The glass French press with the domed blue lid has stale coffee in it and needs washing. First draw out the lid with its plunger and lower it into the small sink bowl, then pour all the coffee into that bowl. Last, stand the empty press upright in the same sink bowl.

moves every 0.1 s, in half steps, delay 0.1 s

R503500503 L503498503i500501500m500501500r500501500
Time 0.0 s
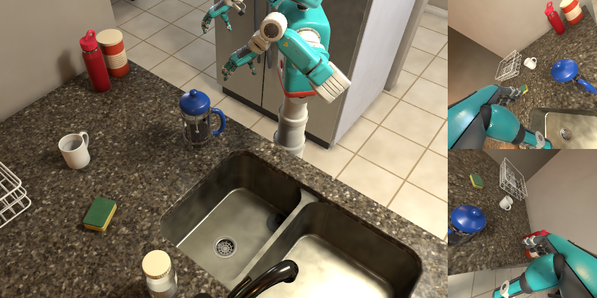C550 R488679526500600500400500491063t510492581i514569582m503570583r492570580l481569568e508655580 L504675468500600500600500509063t510508581i514431582m503430583r492430580l481431568e561672455

R503500511 L500502506
R504498525 L495508511499502504500t500499500i500501500r500501500l500501500
R506498547 L484516520500506508500t500495501i500504501m500501500r500502500l500502501
R506498563 L473526529500510514500t500497501i500502501m500501500r500501500l500501500
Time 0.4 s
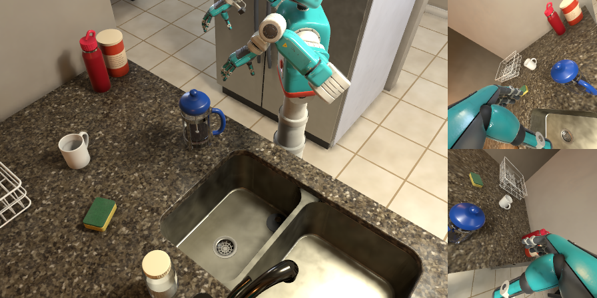C550 R488679529500600500400500491063t510492581i514569582m503570583r492570580l481569568e508655582 L502677469498600500600502508063t510507582i514432582m503431583r492431580l482432568e561672455

R505500565 L463536537502512518500t500493501i500504501m500502500r500504500l500503502
R504500551 L456542544501514523500t501478501i500511501m500506500r500507500l500504502
R505500530 L451548547502516524500t500497500i500503500m500505500r500505500l500505502
R505498513 L448550547502516524500t500501499i500501499m500505500r500505500l500502501
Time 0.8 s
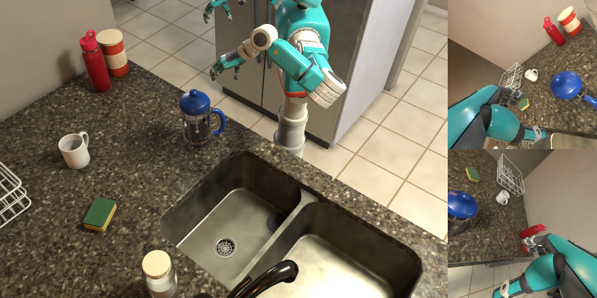C550 R489679541500600500400500491063t510492581i514569582m503570583r492570580l481569568e508656594 L493685477485599501599515499045t510493584i514441584m503435583r492437580l481436570e559676453

L448550547501516525500t499505499i500499499m500505500r500504500l500504502
L449548548501516525500t500500499i500502499m500505500r500505500
L455544545502514524500t500498500i500504500m500505500r500504500l501505501
L462538541502512521500i500501500m500501500r500503500l500504500
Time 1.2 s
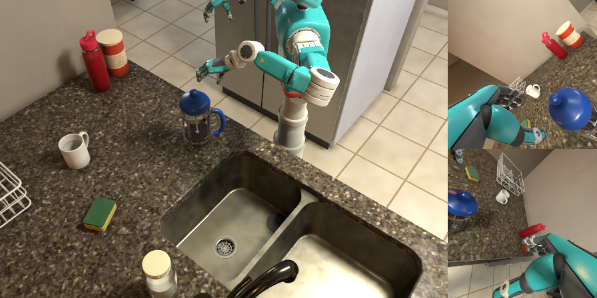C550 R489679541500600500400500491063t510492581i514569582m503570583r492570580l481569568e508657595 L481695487468595505594533488045t510496582i514441583m503441583r492442580l481440572e555674454

R503500503 L471530531502510516500t500487499i500507500m500504500r500502500l500502500
L482520522500508508500t500498500i500503500m500502500
L492510512500504506500t501484497i500510499m500506499
Lt500504500i500499500m500501500
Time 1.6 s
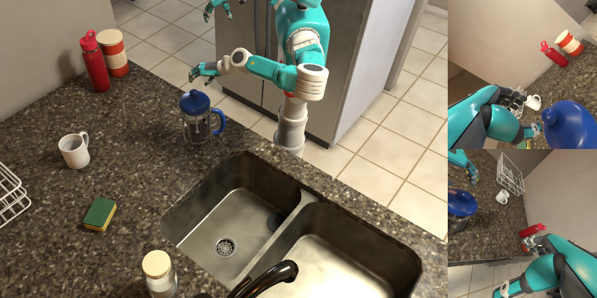C550 R489679541500600500400500491063t510492581i514569582m503570583r492570580l481569568e508657595 L475701492459591508589541482034t510489582i514446583m503445583r492445580l482443572e549672455

hold
hold
Lm500499500
hold
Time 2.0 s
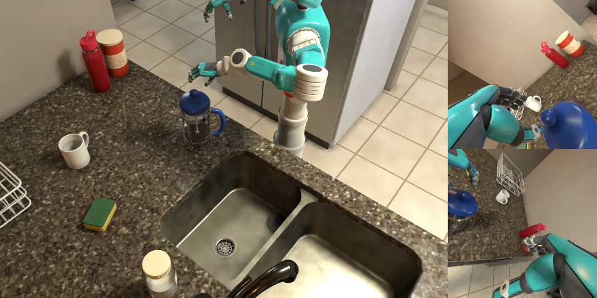C550 R489679541500600500400500491063t510492581i514569582m503570583r492570580l481569568e508657595 L475701492459591509589542482037t510492582i514445583m503446583r492445580l482443572e549672455

L503498503
R503498506 L504496504
hold
R504498504
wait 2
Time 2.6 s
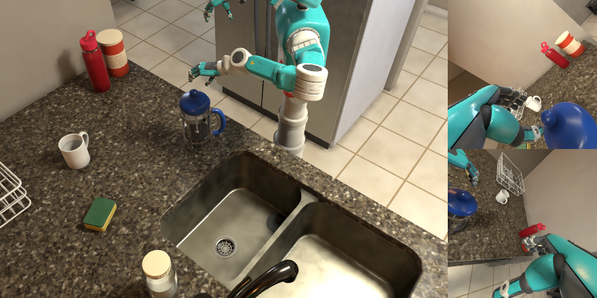C550 R489679541500600500400500491063t510492581i514569582m503570583r492570580l481569568e508657595 L475701493459591509589542482037t510493582i514445583m503445583r492445580l482443572e549672455

R503500503 L503504503r500501500l500501500
L500512503t500499500r500502500l500502500
L494522503t500493499i500504500m500502500
L492528503t500499500i500501500m500500501
L490530505t500494500i500504500m500502500
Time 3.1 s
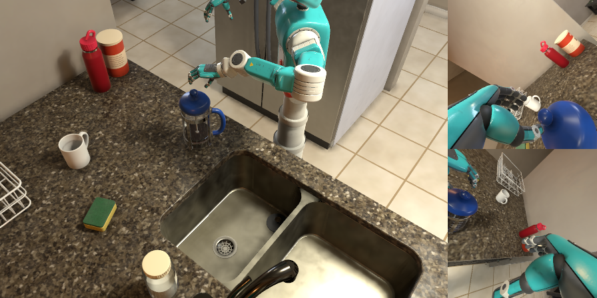C550 R489679541500600500400500491063t510492581i514569582m503570583r492570580l481569568e508657595 L474704493459591508589542482035t510491582i514446583m503446583r492446580l482445572e548673455

L490530505t500502500i500499500
L490526505i500499500
L493522504i500499500r500501500
L496516504
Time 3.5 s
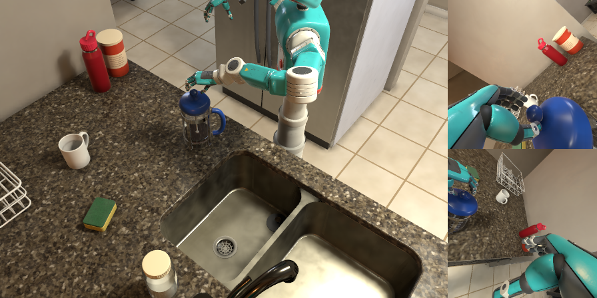C550 R489679541500600500400500491063t510492581i514569582m503570583r492570580l481569568e508657595 L471710493459591508589542482032t510489582i514447583m503447583r492446580l482445572e544674455

L497510503
L497506503
L500504503
hold
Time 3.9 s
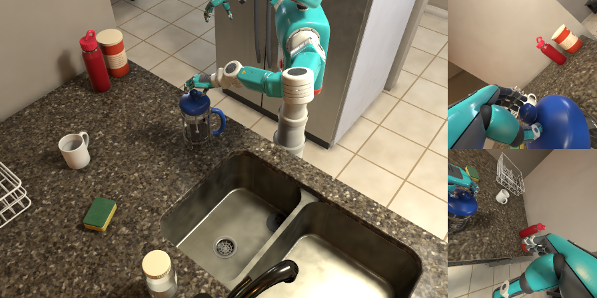C550 R489679541500600500400500491063t510492581i514569582m503570583r492570580l481569568e508657595 L470713493459591509589542482033t510491582i514447583m503447583r492447580l482445572e542675456

hold
hold
Lt500495500i500505500m500505500r500505500l500505500
hold
Lt500495500i500505500m500505500r500505500l500505500
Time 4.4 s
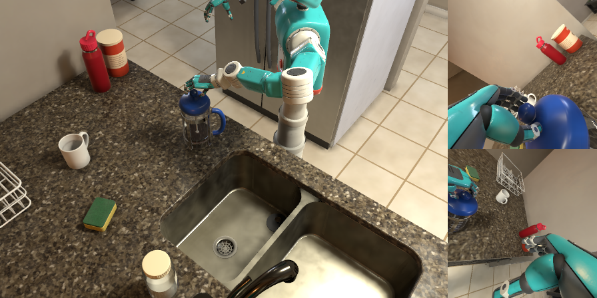C550 R489679541500600500400500491063t510492581i514569582m503570583r492570580l481569568e508657595 L470713493459591509589542482029t510489582i514450583m503450583r492450580l482448572e542675456

Lt500496500i500506500m500505500r500505500l500505500
Lt500497500i500506500m500505500r500505500l500505500
Lt500499500i500506500m500500499r500505500l500505500
Lt500495499i500502499m500501499r500505500l500505500
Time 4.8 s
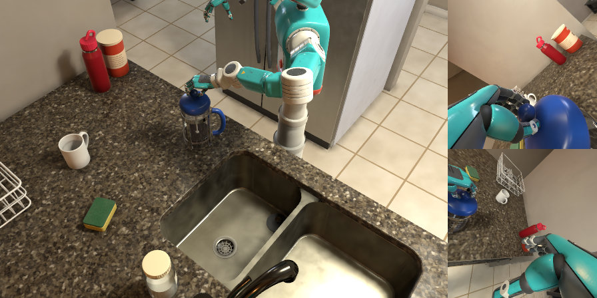C550 R489679541500600500400500491063t510492581i514569582m503570583r492570580l481569568e508657595 L470713494459591509589542482021t510486582i514455583m503454583r492456580l481454572e542675456

Lt501488497i500505498m500503499
Lt502484495i500507497m500505499
Lt501488497i499506498m500504499
Li499506498m500505498r500501500l500501500
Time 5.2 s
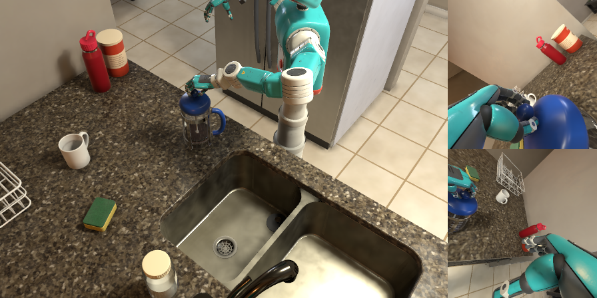C550 R489679541500600500400500491063t510492581i514569582m503570583r492570580l481569568e508657595 L470714493459591509589542482018t510482581i514456582m502454583r492460580l481458572e542675456

Lr500502499
L503496503m500505499
L503492503
L503486503
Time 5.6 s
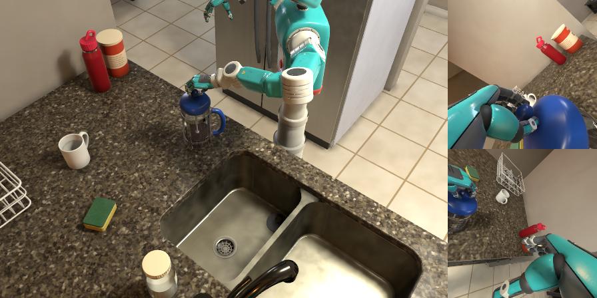C550 R489679541500600500400500491063t510492581i514569582m503570583r492570580l481569568e508657595 L470713493459591509589542482017t511483582i514457582m502454582r492461580l481459572e542675456

L503480503
L503470503
L503460503t499488497i500506499
L503450503t499486496i500507498
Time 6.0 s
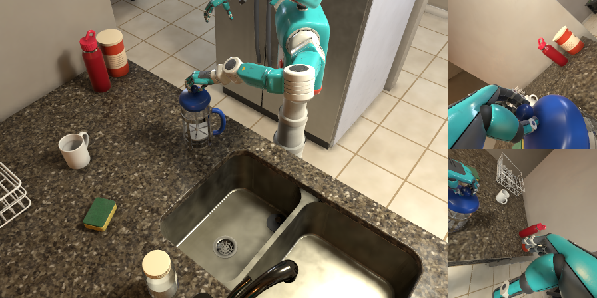C550 R489679541500600500400500491063t510492581i514569582m503570583r492570580l481569568e508657595 L470708494459591509589542482017t511483582i514457582m502455583r492461580l481459572e542673456

L504444501t499485495i500508498m501506498
L504440501t500484495
L503440503t500483495i499509498m501507498l500502500
L503440503
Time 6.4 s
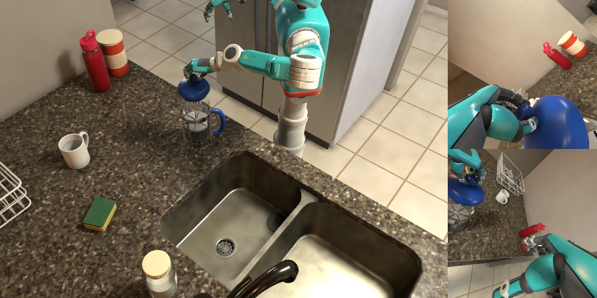C550 R489679541500600500400500491063t510492581i514569582m503570583r492570580l481569568e508657595 L470697493459591509589542482017t510483582i514457582m503454583r492461580l481459572e545666458

L503440503t500483494
L503442503
L503442503
L503440503
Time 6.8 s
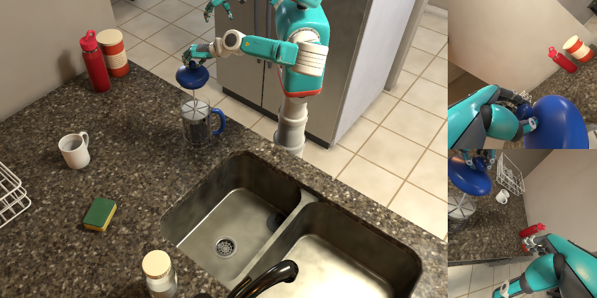C550 R489679542500600500400500491063t510492581i514569582m503570583r492570580l481569568e508657595 L470685493459591508589542482016t510482582i513457583m503454583r492460580l481461572e548659462

L503440503
L503442503
L504448504
L504458504
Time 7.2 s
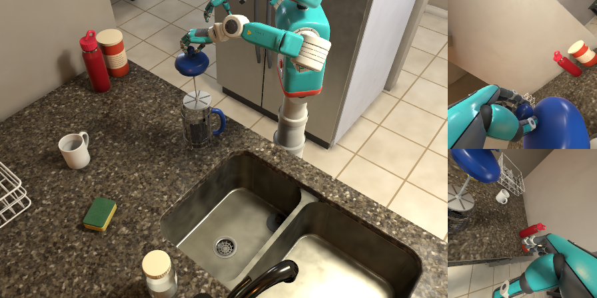C550 R489679541500600500400500491063t510492581i514569582m503570583r492570580l481569568e508657595 L470672493459591509589542482016t510482582i513457583m503454583r492460580l481461572e549656464

L503470503
L503482503
hold
hold
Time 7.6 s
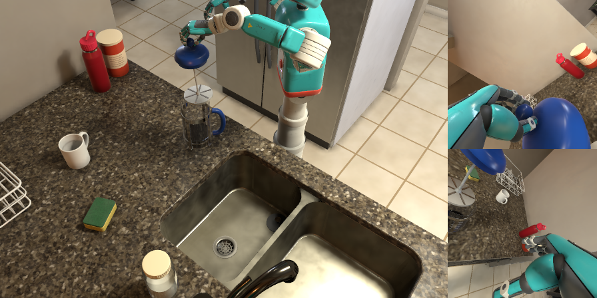C550 R489679541500600500400500491063t510492581i514569582m503570583r492570580l481569568e508657595 L470667493459591509589542482016t510482582i513457583m503454583r492460580l481461572e548654466

hold
L506498497499496501500
L511498488499492501500
L519498477500486500500
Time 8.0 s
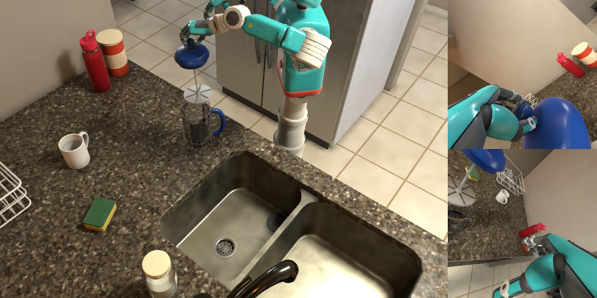C550 R489679541500600500400500491063t510492581i514569582m503570583r492570580l481569568e508657595 L470667493458590507589543483016t510482582i513457583m503454583r492460580l481461572e549654466

L527498465500480500500
L535500451500470500500
L541500439500464500500
L546502431500460500500t500485495i500509497m500508497r501502499
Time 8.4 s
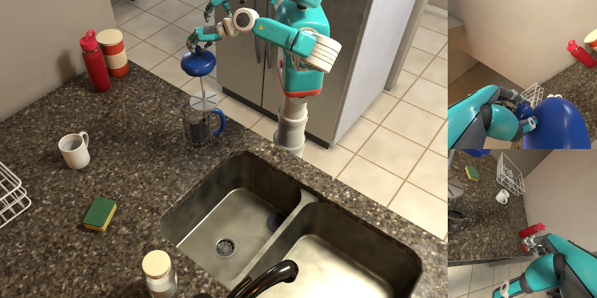C550 R489679541500600500400500491063t510492581i514569582m503570583r492570580l481569568e508657595 L476667483457590500590543500016t510482582i513457583m503454583r492460580l481461572e555656463

L547508426499458499500e533532479
L549518425499458499500e530540476
L548530422500456500500
L550542421500456500500
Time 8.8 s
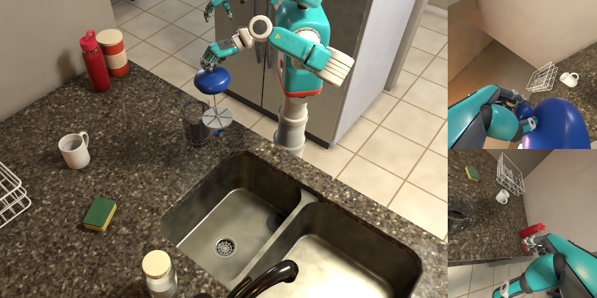C550 R489679541500600500400500491063t510492581i514569582m503570583r492570580l481569568e508657595 L485670467459590488587543526016t510482582i514458583m502455583r492460580l481461572e563663459

L551554422499456499500e528562479
L549562425499458499500e544534497
L550568426499458499500
L551570425499456499500
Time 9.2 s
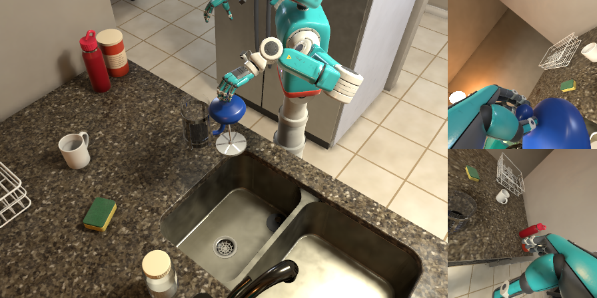C550 R489679541500600500400500491063t510492581i514569582m503570583r492570580l481569568e508657595 L495682449465590476574543552016t510482582i514458583m502455583r492460580l481461572e570674456

L551570422500456500500
L550570421500456500500
L548572422500456500500t501484494r500501500
L543572431499462499500
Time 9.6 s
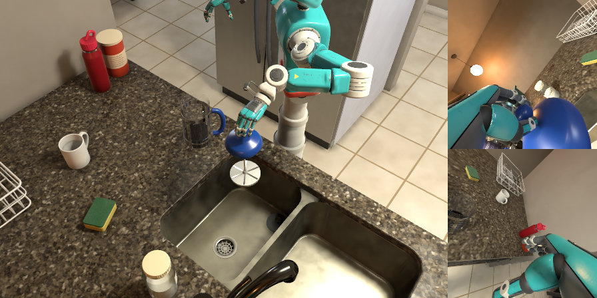C550 R489679542500600500400500491063t510492581i514569582m503570583r492570580l481569568e508657595 L506698432474591466554542573016t510482582i514458583m502455583r492460580l481461572e579673459

L536572441499468499500
L528574455499474499500
L522578468500482500500
L514580483500490500500
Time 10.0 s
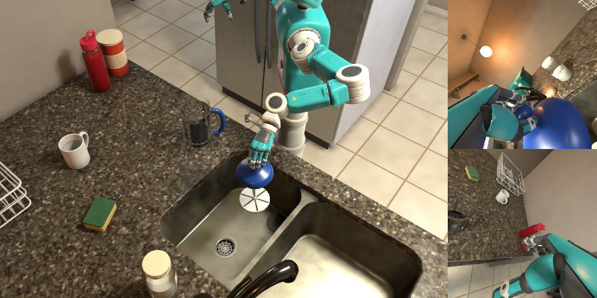C550 R489679541500600500400500491063t510492581i514569582m503570583r492570580l481569568e508657595 L512714420483591461537542583015t510481581i514458583m502455583r492460580l481461572e578675458

L507580496
L504580501500498500500
L503580503
L503580503
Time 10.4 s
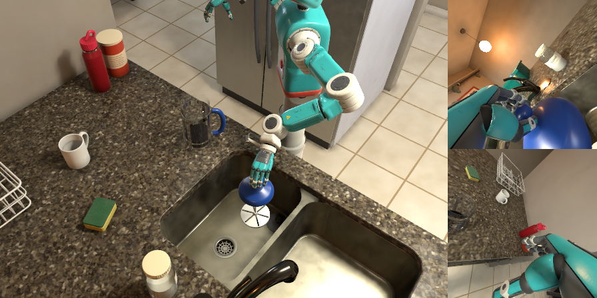C550 R489679541500600500400500491063t510492581i514569582m503570583r492570580l481569568e508657595 L514732418484591461534542584015t510481581i514458583m502455583r492460580l481461572e573681455

L503580503
L503578503
L500572503
L500560503
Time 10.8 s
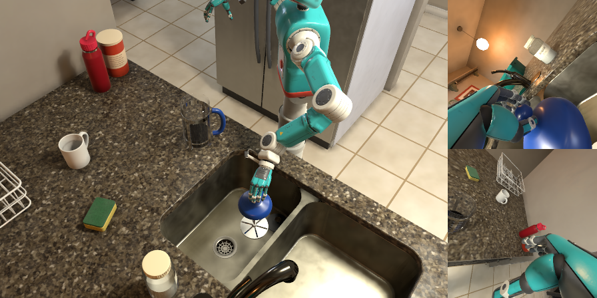C550 R489679541500600500400500491063t510492581i514569582m503570583r492570580l481569568e508657595 L514749418484591461534542584015t510481581i514458583m502455583r492460580l481461572e565688452

L503548503t501484495i500508498r500503499l500501500
L503534503i500504499m500504499r500503499
L503522503i500505498m500502500l501502500
Lt501495498i499506497m500502500l501502500
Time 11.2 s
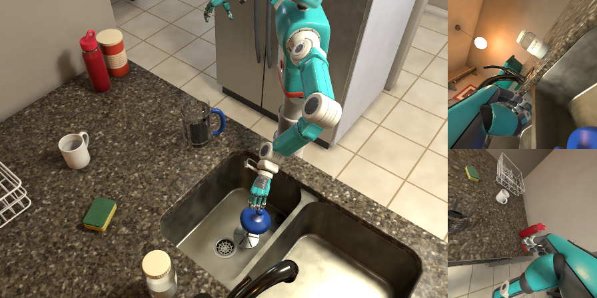C550 R489679542500600500400500491063t510492581i514569582m503570583r492570580l481569568e508657595 L513759418484591461534542584000t511469578i514464581m503462580r492462579l481462572e560694452

Lt499505504i500501501m500501502r500503501l500504500
L503498503m500501502
Lt500503503i500502501m500502502r500504500
Lt500498501i500504500m500504500r500504500
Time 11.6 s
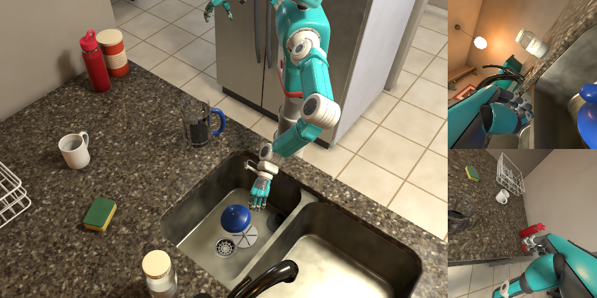C550 R489679541500600500400500491063t510492581i514569582m503570583r492570580l481569568e508657595 L514760418484591461534542584000t509473581i514464583m503463582r492465580l481466572e559695452

Lt501496500i500502500m500501500
Lt501490497i499505498m500503499
Lt502483493i499509496m500504498
Lt502489495i499507497m500504498
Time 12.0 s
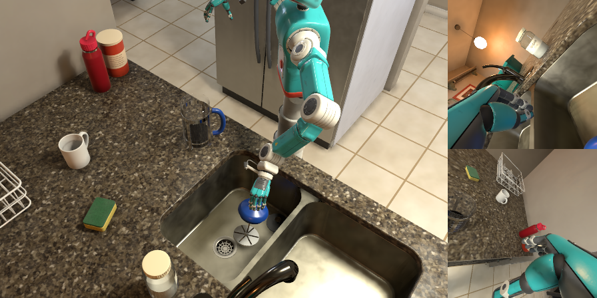C550 R489679541500600500400500491063t510492581i514569582m503570583r492570580l481569568e508657595 L514760418484591461534542584000t509470582i514466583m503466583r492468580l481466572e559695452

Lt501497499i500504499m500501500
hold
Lt502497499
Lm501502499
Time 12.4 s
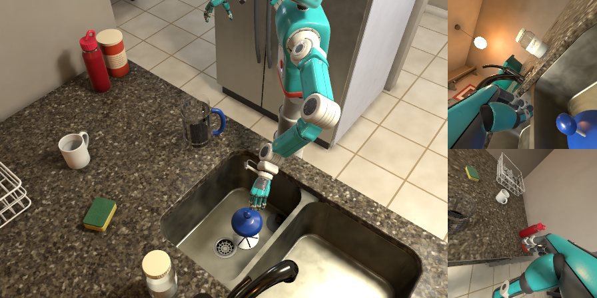C550 R489679541500600500400500491063t510492581i514569582m503570583r492570580l481569568e508657595 L514760418484591461534542584000t509470582i514466583m502466583r492468580l481466572e559695452

hold
Lt501495499m500502499
hold
hold
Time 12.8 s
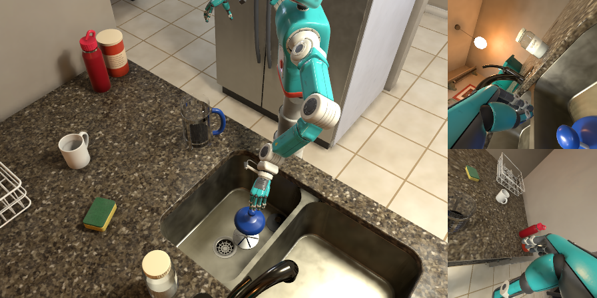C550 R489679541500600500400500491063t510492581i514569582m503570583r492570580l481569568e508657595 L514760418484591461534542584000t509470582i514466583m503466583r492468580l481466572e559695452

hold
Lt501499499i500502499
Li500503499m500502500
Lt501494498i499505498m501503499
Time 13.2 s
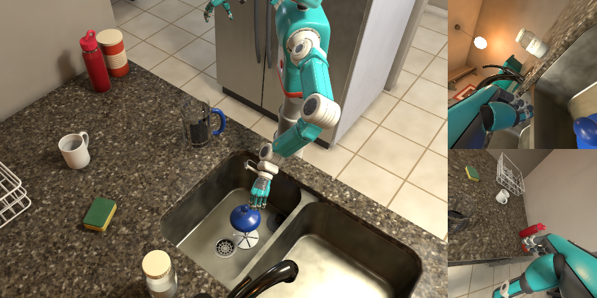C550 R489679541500600500400500491063t510492581i514569582m503570583r492570580l481569568e508657595 L514760418484591461534542584000t509471582i515466583m502466583r492468580l481466572e559695452

Lt501493498
hold
hold
Lt501494498
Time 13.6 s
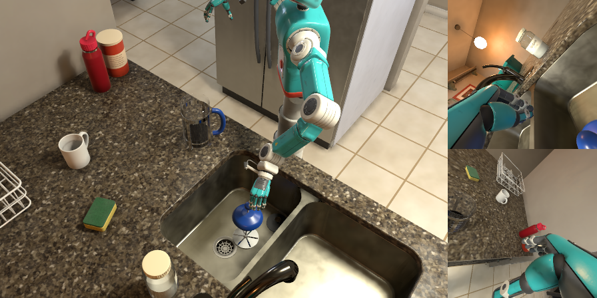C550 R489679541500600500400500491063t510492581i514569582m503570583r492570580l481569568e508657595 L514760418484591461534542584000t509470582i514466583m503467583r492468580l481466572e559695452

Li500504499
hold
Lt501495498
hold
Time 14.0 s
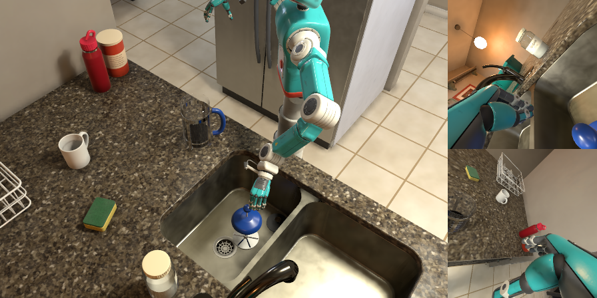C550 R489679541500600500400500491063t510492581i514569582m503570583r492570580l481569568e508657595 L514760418484591461534542584000t509470582i515466583m503467583r492468580l481466572e559695452

Lt501496498i499503499
hold
hold
Lt501494498
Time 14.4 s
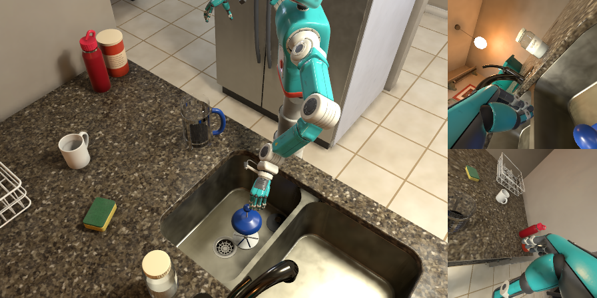C550 R489679541500600500400500491063t510492581i514569582m503570583r492570580l481569568e508657595 L514760418484591461534542584000t509471582i514467583m503467583r492468580l481466572e559695452

L502500504t500495498m500502499r500499500
L502502507t500500499i500499500m500499500r500497500l500497500
L500504514t500507500i501493500m499493500r500493500l500494500
L501508520t500509500i501491500m499492500l500492500
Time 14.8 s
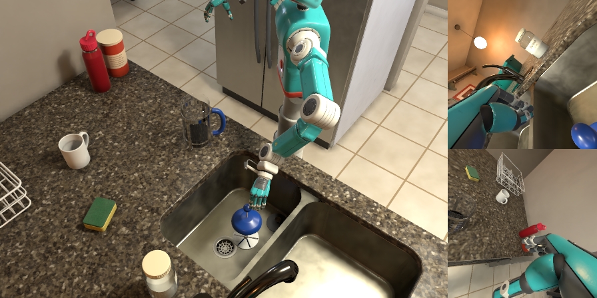C550 R489679541500600500400500491063t510492581i514569582m503570583r492570580l481569568e508657595 L514760419484591461534542584000t509472582i514466583m503466583r492466580l481465572e559695452

L501510525t500511501i500490500m500491500r500491500l500491500
L502510527t500507500m500494500r500493500
L499510527t501507500i499494500m500494500r500492500l500493500
L499512527t501504500
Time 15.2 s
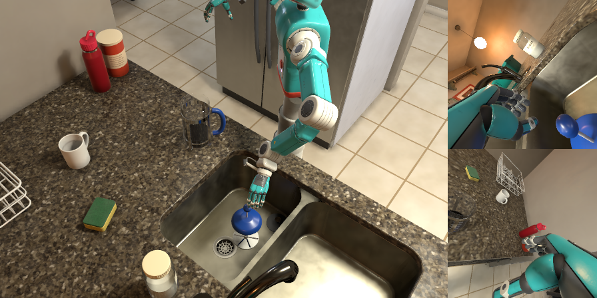C550 R489679541500600500400500491063t510492581i514569582m503570583r492570580l481569568e508657595 L513763423484591461534542584016t509482582i515456583m503456583r492456580l481455572e558696452

L501512525t501505500i499495499m500494500r500494500l500494500
L499514524t500504500
L499516518t500505500i500495500m500495500r500496500l500495500
L499520507
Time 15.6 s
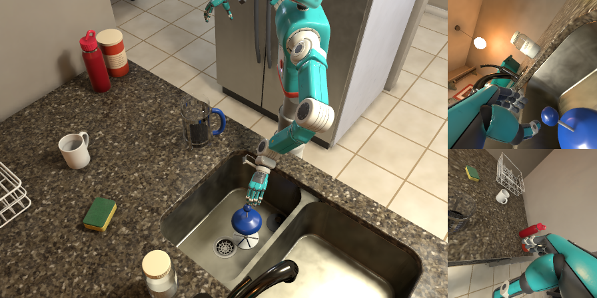C550 R489679541500600500400500491063t510492581i514569582m503570583r492570580l481569568e508657595 L513766428484591461534542584027t510488582i513451582m503450583r492450580l481449572e556699452

L499524499t500503500i500497500m500497500r500497500l500497500
L497526494
L497524492i500499500
L497520492
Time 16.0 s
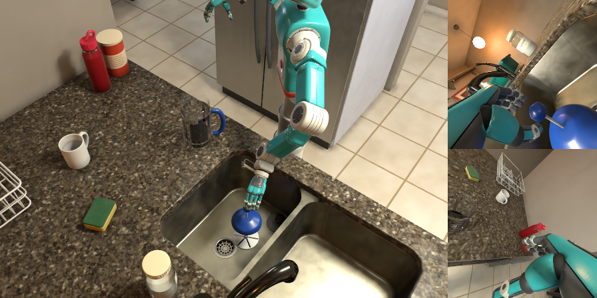C550 R489679541500600500400500491063t510492581i514569582m503570583r492570580l481569568e508657595 L512771427484591461534542584034t510491582i514447583m503447583r492447580l481445572e553703453

L498518493
L500518494
L500514494
L500508497
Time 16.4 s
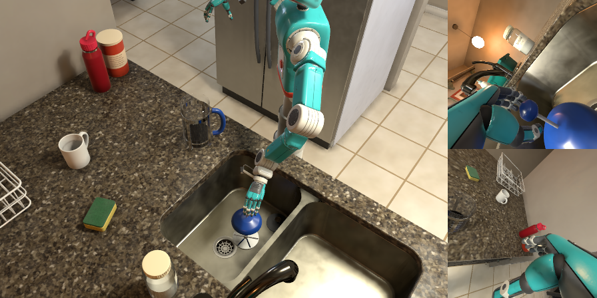C550 R489679541500600500400500491063t510492581i514569582m503570583r492570580l481569568e508657595 L511776425484591461534542584035t510491582i514447583m503447583r492446580l481445572e550706454

L500504500
hold
hold
Lt500495500i500505500m500505500r500505500l501504500
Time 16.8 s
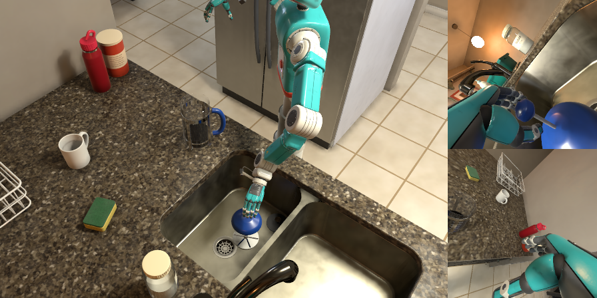C550 R489679541500600500400500491063t510492581i514569582m503570583r492570580l481569568e508657595 L511777425484591461534542584035t510491582i514447583m503447583r492446580l481445572e550708455

hold
Lt500495500i500505500m500505500r500505500l500504500
Lt500496500i500505500m500506500r500505500l500504500
Lt500496500i500505500m500505500r500505500l500504500
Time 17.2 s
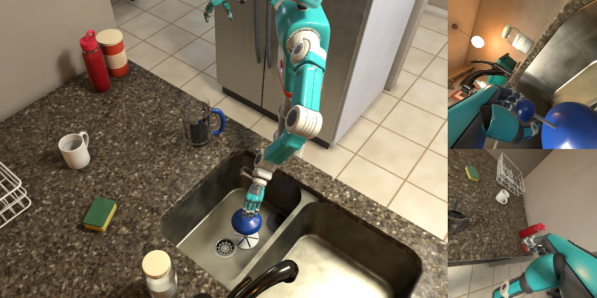C550 R489679541500600500400500491063t510492581i514569582m503570583r492570580l481569568e508657595 L511777425484591461534542584024t510486582i514452583m503452583r492452580l482450572e550708455

Lt500496500i500505500m500506500r500505500l500504500
Lt500496500i500505500m500506500r500505500l500505500
Lt500496500i500505500m500506500r500505500l500505500
Lt500496500i500506500m500506500r500505500l500505500
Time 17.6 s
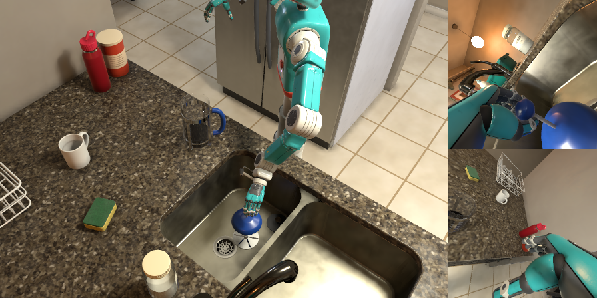C550 R489679541500600500400500491063t510492581i514569582m503570583r492570580l481569568e508657595 L511777425484591461534542584014t510482582i514458583m503460583r492458580l482455572e550708455

Lt500501500i500501500m500506500r500506500l500506500
Lm500506499r500506500l500506500
Lt501491498i500506498m500501499r500506500l500507500
Lt502483495i500510497m500501498
